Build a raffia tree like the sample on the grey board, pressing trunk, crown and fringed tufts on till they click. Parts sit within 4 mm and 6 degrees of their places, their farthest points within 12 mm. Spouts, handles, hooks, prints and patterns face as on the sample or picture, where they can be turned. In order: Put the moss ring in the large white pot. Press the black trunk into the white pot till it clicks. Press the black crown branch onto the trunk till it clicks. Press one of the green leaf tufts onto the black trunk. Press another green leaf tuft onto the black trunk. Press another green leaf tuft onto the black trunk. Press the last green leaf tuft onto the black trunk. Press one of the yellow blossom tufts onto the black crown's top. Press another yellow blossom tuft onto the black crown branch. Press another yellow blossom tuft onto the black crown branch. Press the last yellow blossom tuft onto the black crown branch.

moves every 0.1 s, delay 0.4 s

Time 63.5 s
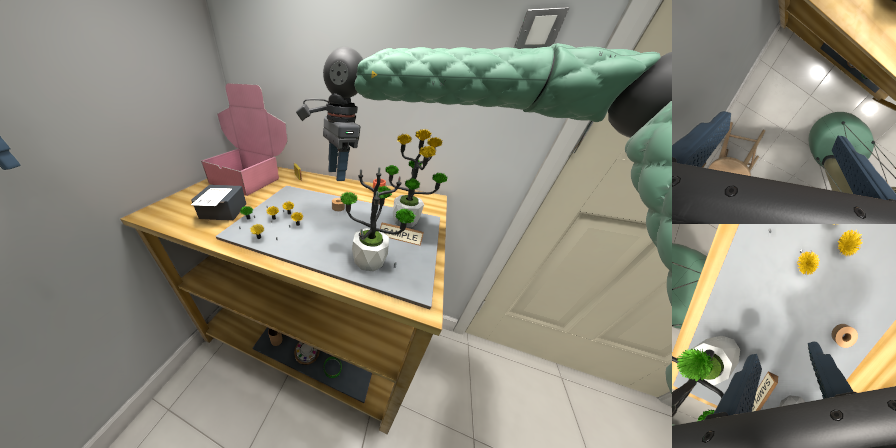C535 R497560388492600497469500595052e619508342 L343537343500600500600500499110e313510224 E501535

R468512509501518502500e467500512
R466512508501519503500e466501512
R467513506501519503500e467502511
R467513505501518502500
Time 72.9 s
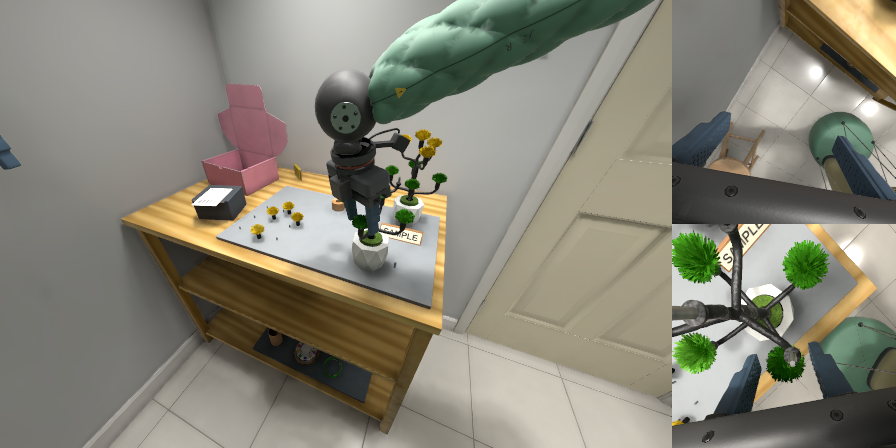C534 R513566343518598513558500419052e616461308 L343537344500600500600500499110e313510224 E501535

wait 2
R499491498
R497483497
R495476496500497501500e498495495
R491475498499493502500e498497498
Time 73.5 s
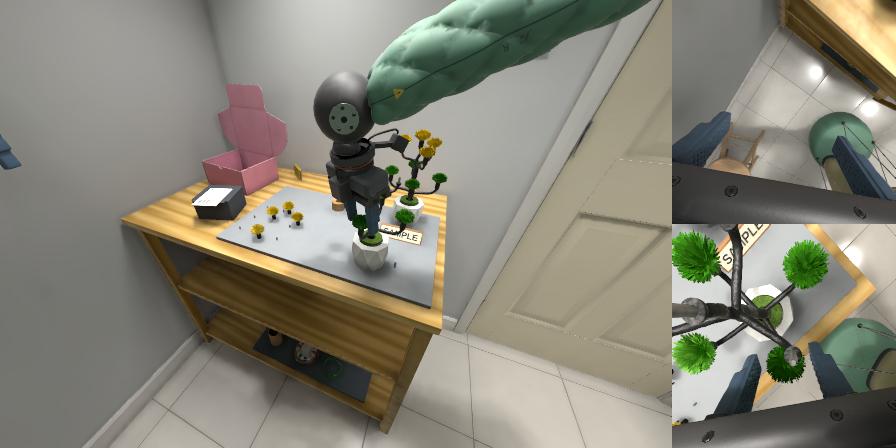C534 R513566343519597513558500419052e615460309 L343537344500600500600500499110e313510224 E501535

R481480503498488502500
R472490509498484503500
R465503514497482503500
R461512517497482503500
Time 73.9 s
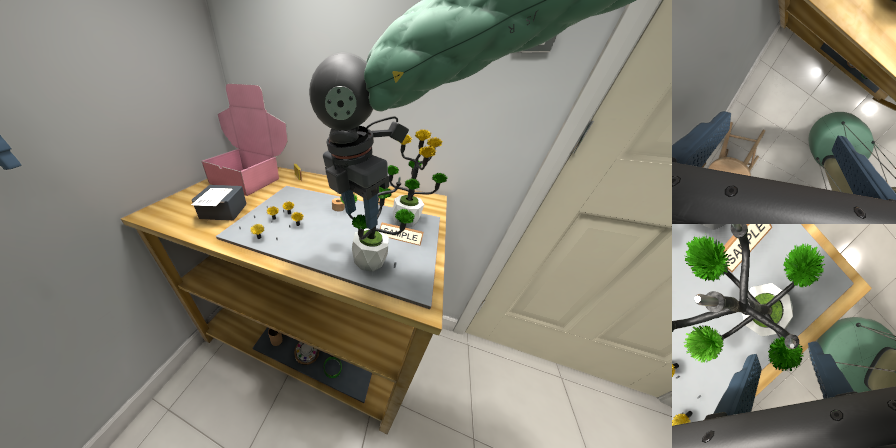C535 R511560342518597513560500420052e615459306 L343537344500600500600500499110e313510224 E501535

R459519522497482503500
R462523525497482502500
R468525530497482502500e470528538
R473524534497483503500
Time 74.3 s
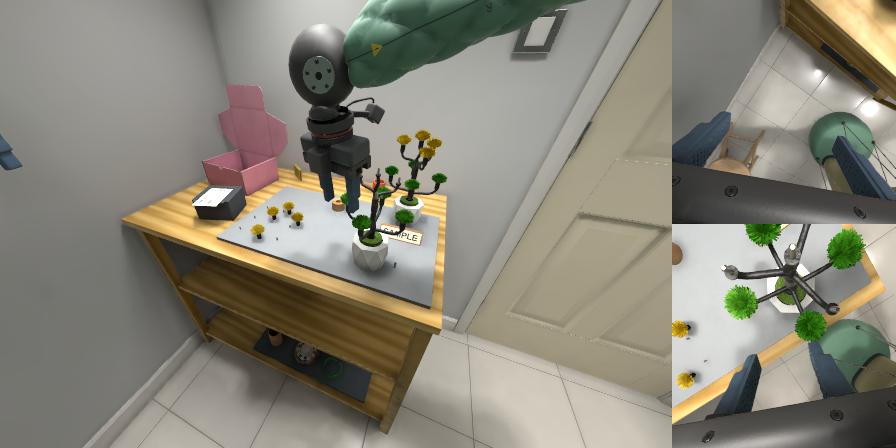C534 R500556346512599513575500434052e611461313 L343537344500600500600500499110e313510225 E501535

R478525537497482503500
R482525540497482502500
R485525543497482501500
R488524544497483501500
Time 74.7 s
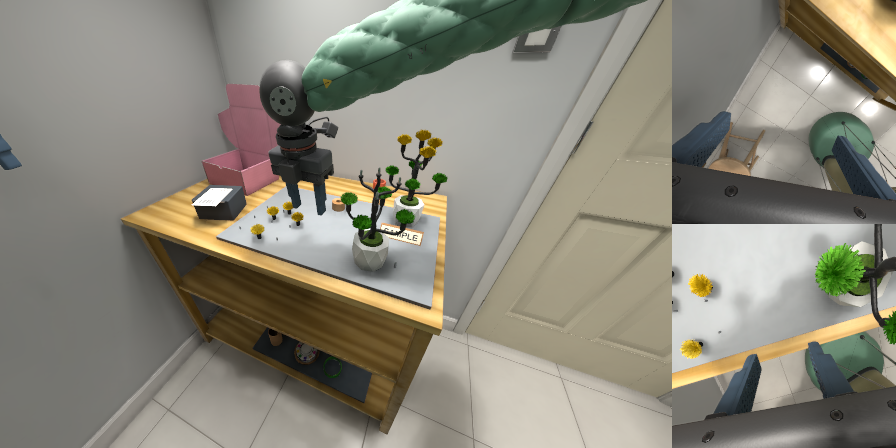C535 R483565356506599510590499457052e598471328 L344537344500600500600500499110e313510224 E501535

R490523543497483501500
R493521541497484501500e482534522
R496516532498488500500
R498510522499492500500
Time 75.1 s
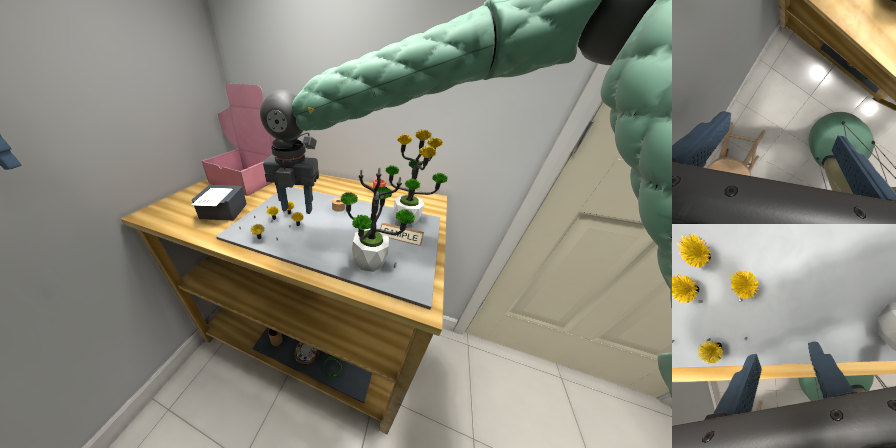C535 R474577374501600505598500482052e592486341 L344537343500600500600500499110e313510224 E501535

R500503510
hold
hold
R501499499
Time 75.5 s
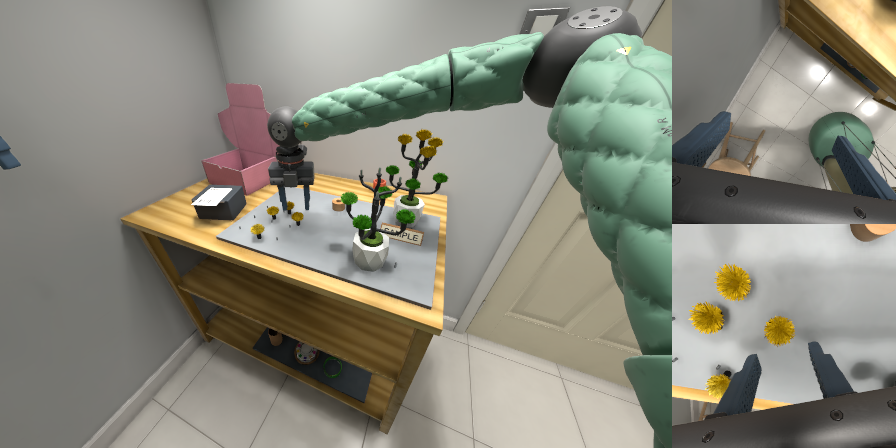C535 R470586390500600500600500505052e586499349 L344537343500600500600500499110e313510223 E501535

R501500500
R500506500501499500500
R500512499
R500516499
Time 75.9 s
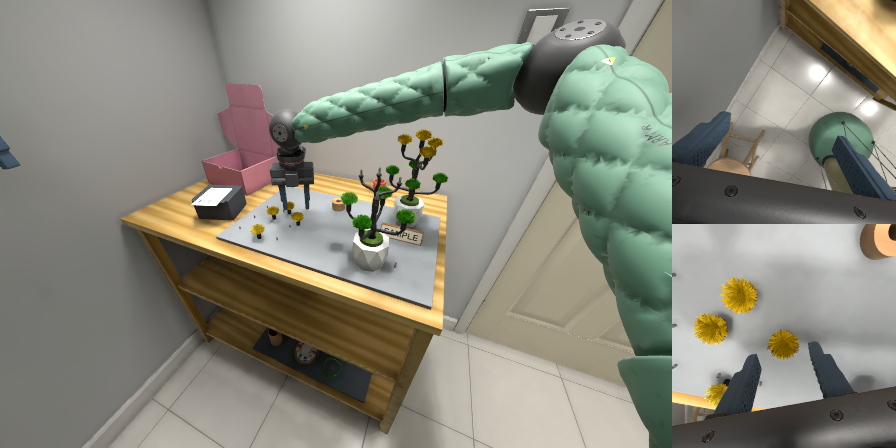C535 R470587393500600499600500508052e586501350 L344537343500600500600500499110e313510224 E501535

R501516499
R501514499
R501511499
R501506499
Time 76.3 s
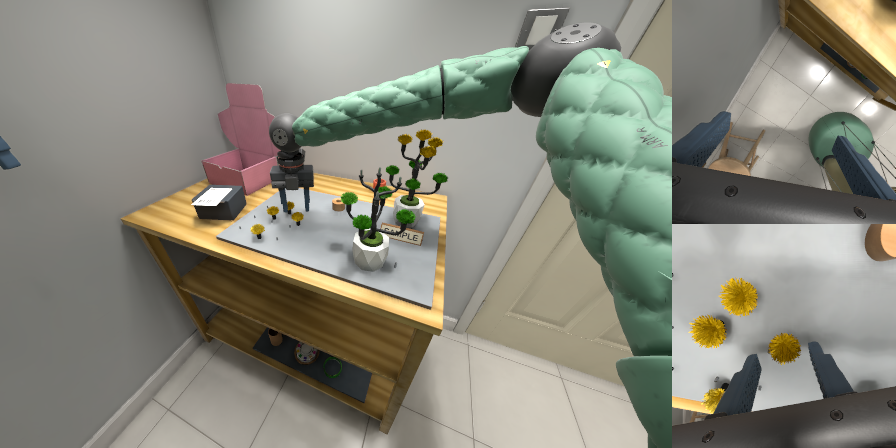C535 R470590394500600500600500509052e585502351 L344537343500600500600500499110e313510224 E501535

hold
hold
R501499499500500501468
hold
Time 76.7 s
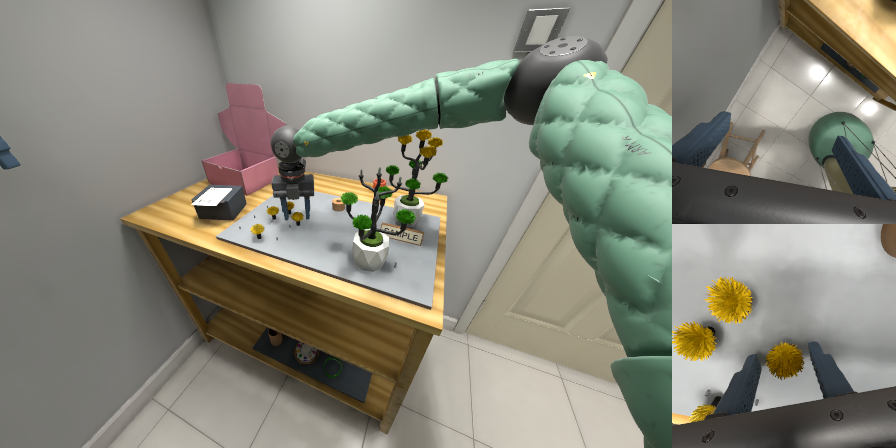C535 R470597394500600500600500509052e585506352 L344537343500600500600500499110e313510223 E501535

R501499499500500500500
hold
hold
hold
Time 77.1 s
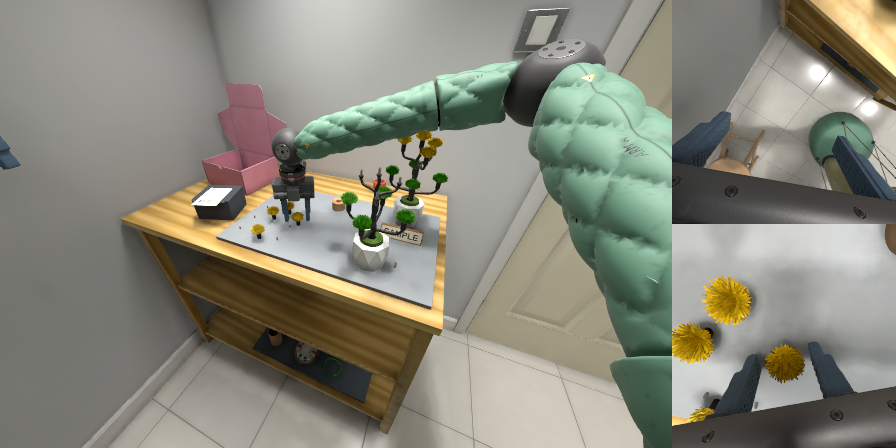C535 R470598394500600500600500509044e585506353 L344537343500600500600500499110e313510224 E501535

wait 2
R501490499
R501479499
R502465498500498500500
R503454497500497500500e500484493
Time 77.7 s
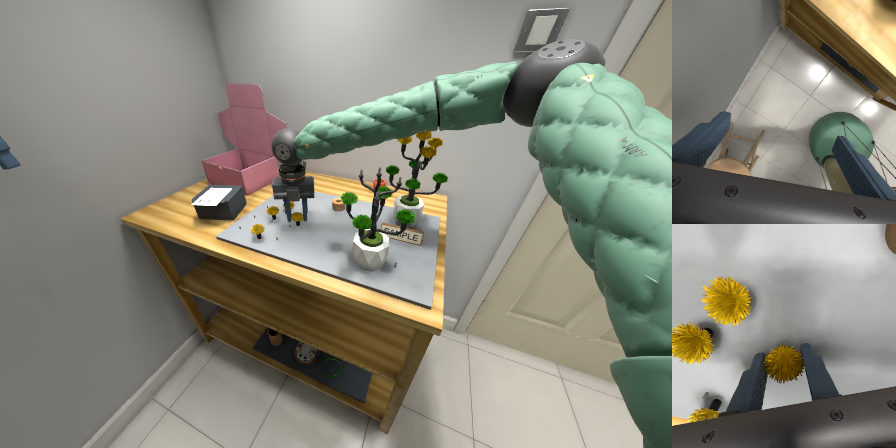C535 R470598394500600500600500509036e585506353 L344537343500600500600500499110e313510224 E501535

R506447495500496500500e503480490
R510447492500496500500e506481489
R515446488500495500500
R519450485500495500500
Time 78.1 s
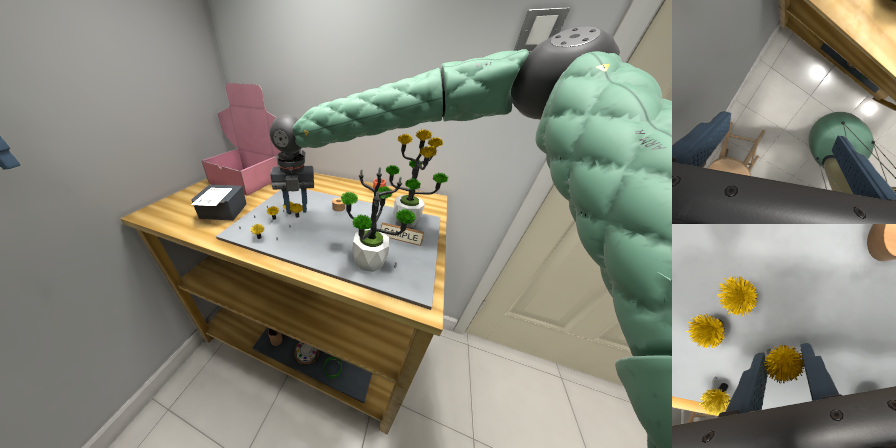C535 R470587393500600500599500511036e586503351 L344537343500600500600500499110e313510223 E501535

R524453481500496500500
R528458477499496500500
R532462474499496500500
R536467471500495500500e531488480
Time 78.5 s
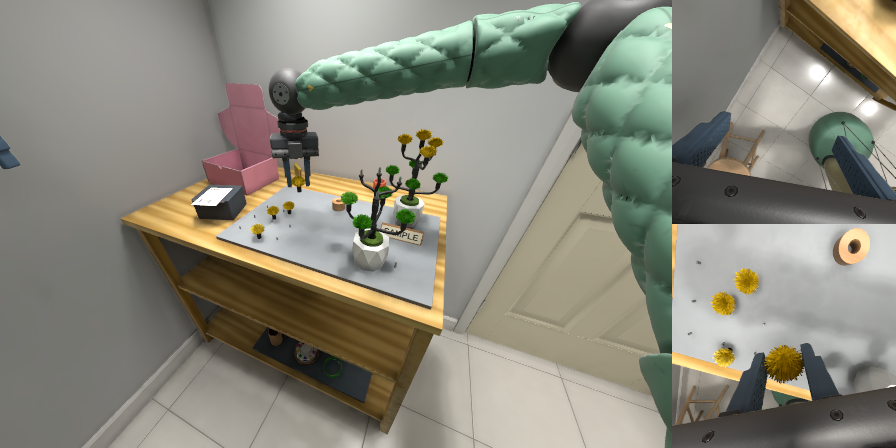C535 R475565390500600500598500517036e591493345 L344537343500600500600500499110e313510224 E501535

R539471469500495500500
R540475468500496499500
R541479467499496499500
R541481467499496500500
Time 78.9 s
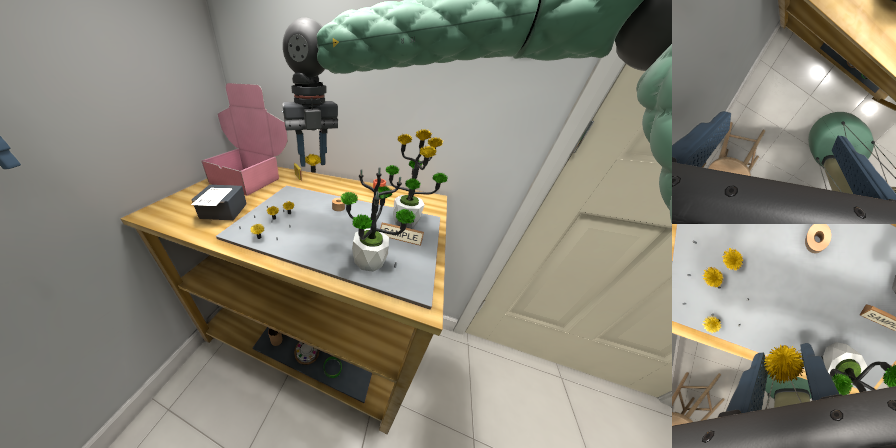C535 R487548380499600500597500524036e604486337 L344537343500600500600500499110e313510224 E501535

R540483468499497500500e535501476
R539484469500497500500e533501475
R530487476500497500500e524503482
R520491484
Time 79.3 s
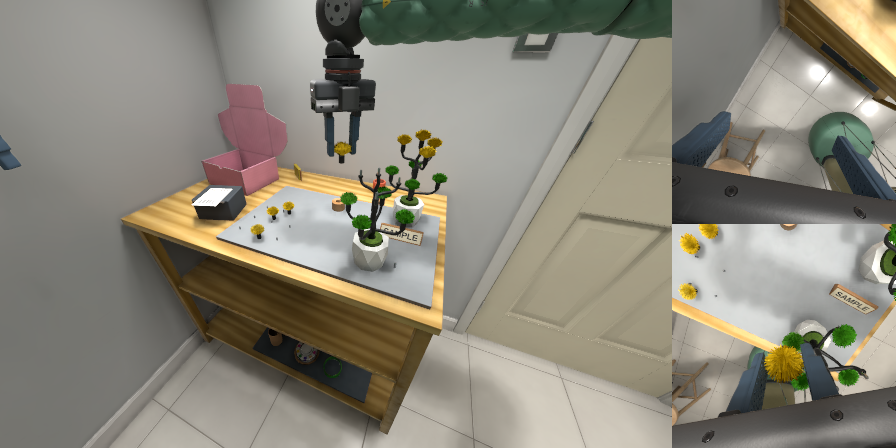C535 R504538367500600500595500530036e621483326 L344537343500600500600500499110e313510224 E501535

R510496492
hold
R501499499
hold
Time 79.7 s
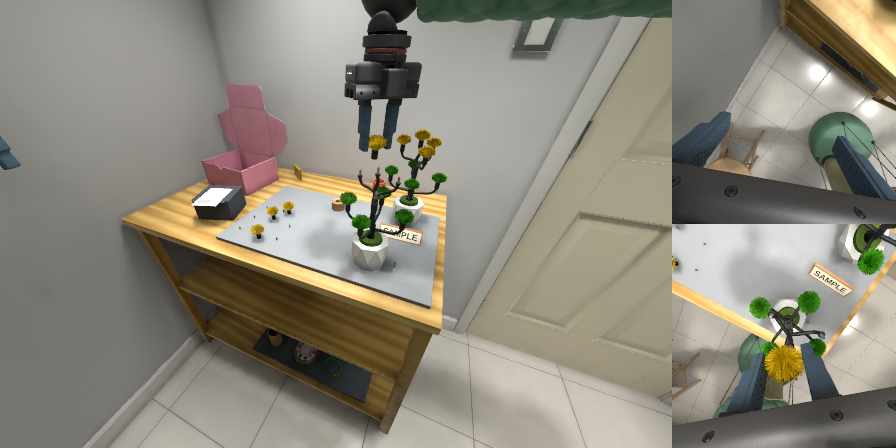C534 R518532356499600501594500534036e637483315 L343537344500600500600500499110e312510224 E501535

hold
hold
R501504498
R501509498
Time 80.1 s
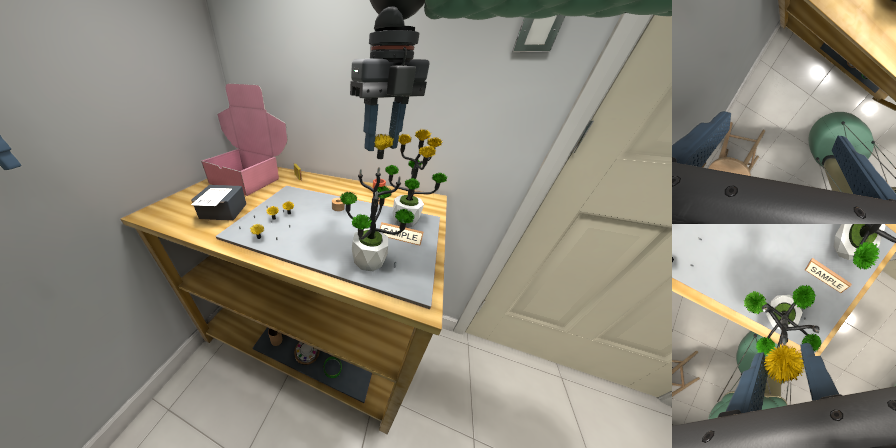C535 R519531354500600500594500534036e639483313 L343537344500600500600500499110e313510224 E501535

R501511498
R501510498
R501508499
R501508499
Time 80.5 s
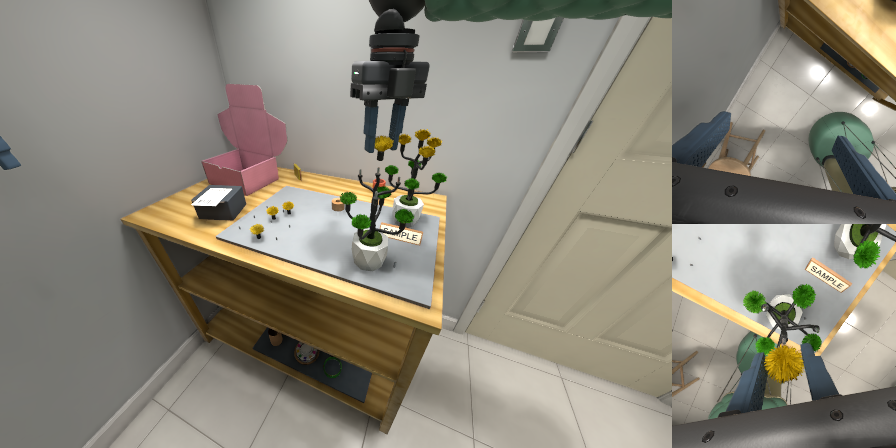C534 R519533354500600500594500534036e639484313 L343537344500600500600500499110e313510224 E501535

R501509498
R501510498
R501510499
R501513498
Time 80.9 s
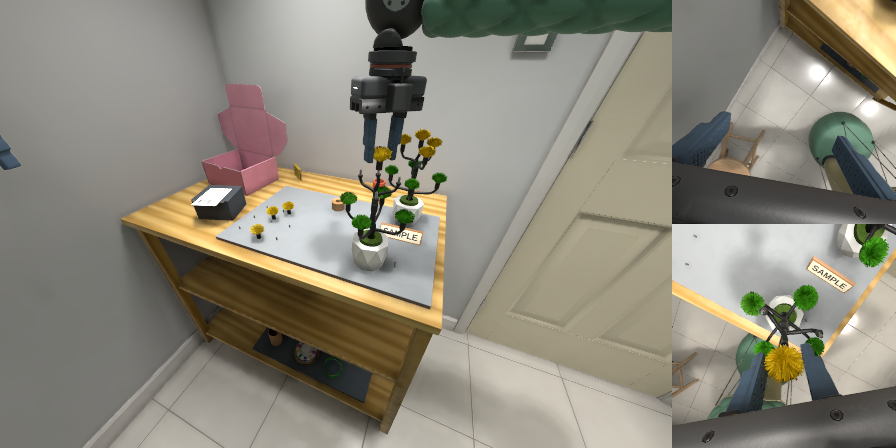C535 R519537354500600500594500534036e640485314 L343537344500600500600500499110e313510224 E501535

R502513498
hold
hold
hold
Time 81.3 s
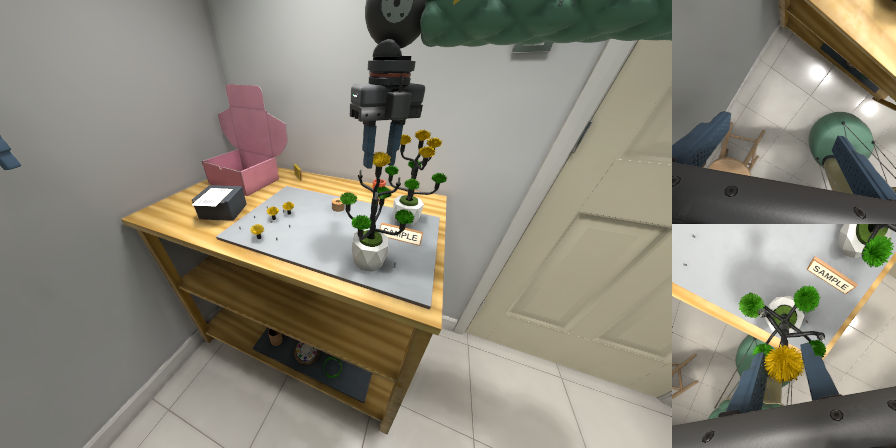C534 R519539355499600501594500534036e640487315 L343537344500600500600500499110e313510225 E501535

R501505498e495499503
R501499498
R501497498
R501496498
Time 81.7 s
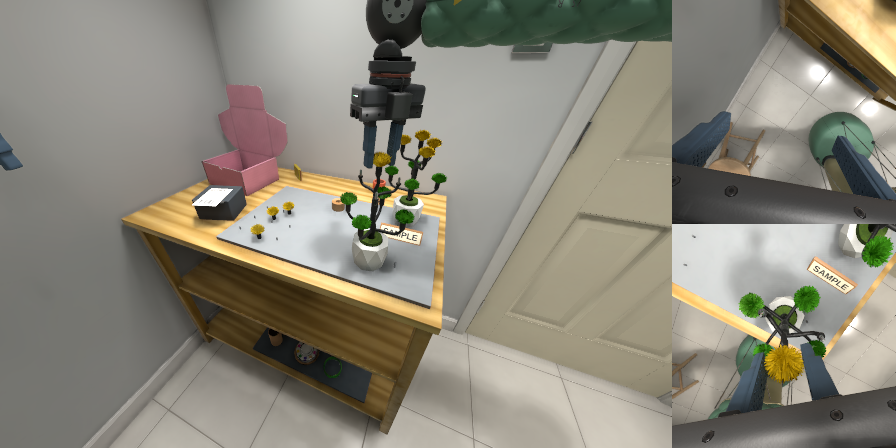C534 R520539355499600501594500534036e640487315 L343537344500600500600500499110e313510225 E501535

hold
hold
hold
hold
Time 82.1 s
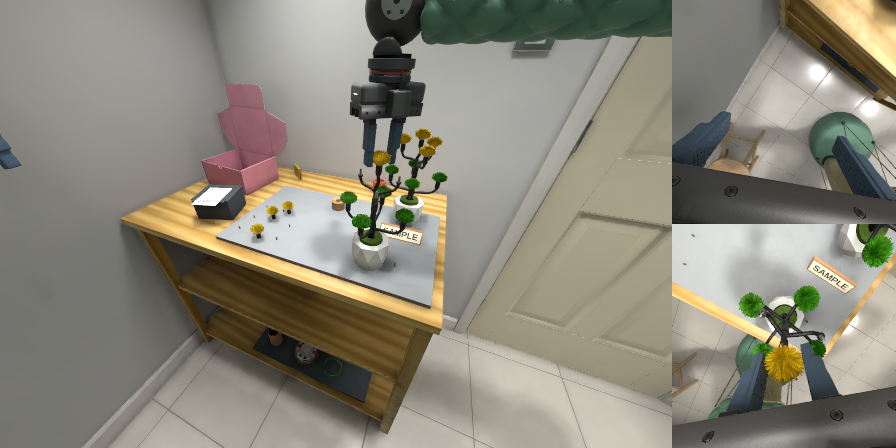C535 R519539354499600500594500534036e640486314 L343537344500600500600500499110e313510224 E501535

hold
R501497499500500500516
hold
hold
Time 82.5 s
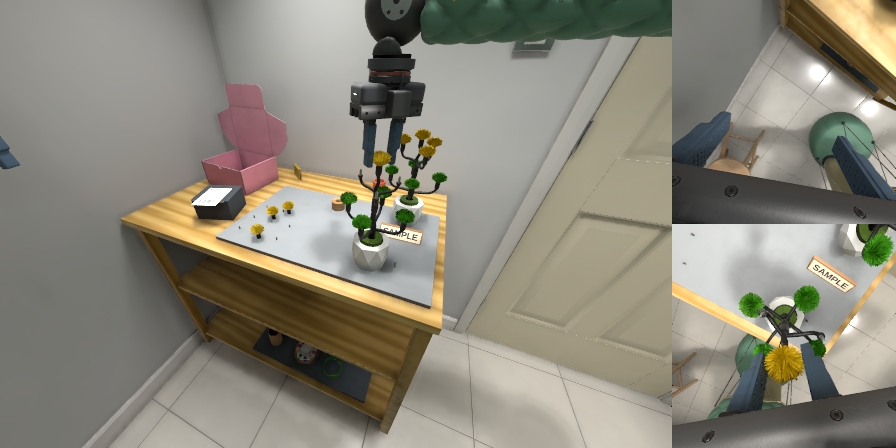C535 R519539354500600500594500534036e640486314 L343537343500600500600500499110e313510224 E501535

hold
hold
hold
R502500499
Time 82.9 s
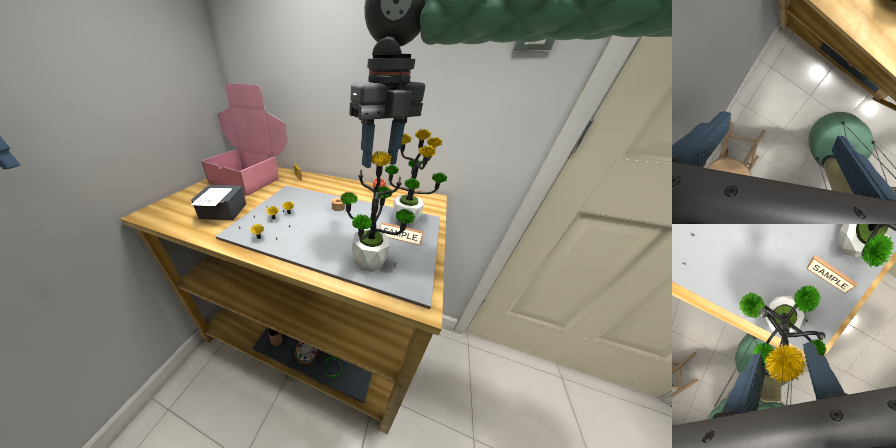C535 R519539354500600500594500534052e640486314 L343537343500600500600500499110e313510224 E501535

hold
hold
hold
R500491499
R500483500
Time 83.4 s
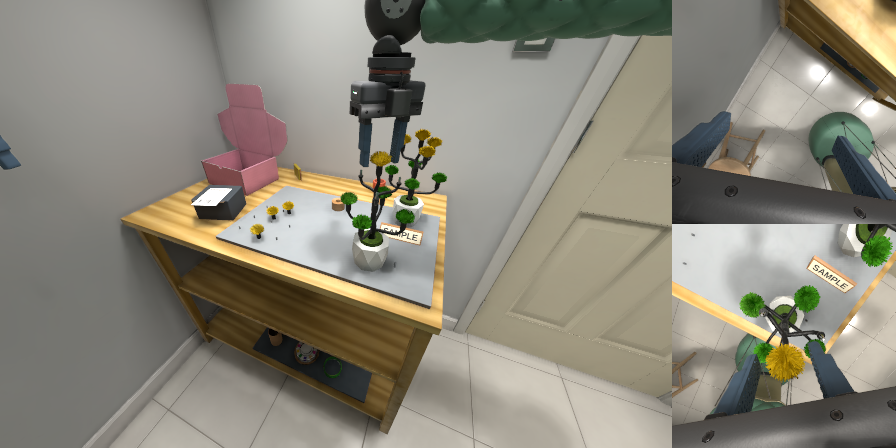C535 R520538354500600500594500534052e640486314 L343537344500600500600500499110e313510224 E501535

R497482507500502500500
R494490516500505500500
R488505529500507500500e479499518
R484518538500508500500e473502524
